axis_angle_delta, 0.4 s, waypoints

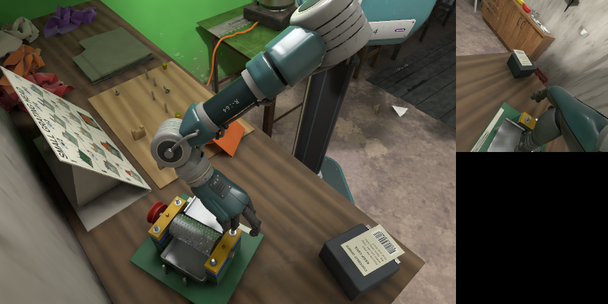R 507 -417 943, 3 2 -100, 57 82 3, 96, tips 15 -10 124, 23 101 126, 6 103 125, -10 40 66, -21 40 59. Base. Camera 837 -440 1556, -64 4 -77, 8 100 -2

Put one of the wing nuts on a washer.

position: -11.1 0.3 1.9; rotation: -0.16 0.95 -0.27 0.9; gripper: 6.6; thumb: 0.0 1.8 0.0; index: 0.1 -1.4 -0.1; middle: 0.0 -2.0 0.0; ring: 0.0 0.0 -0.1; little: 0.0 0.0 0.0
base: 0.1 0.0 0.0
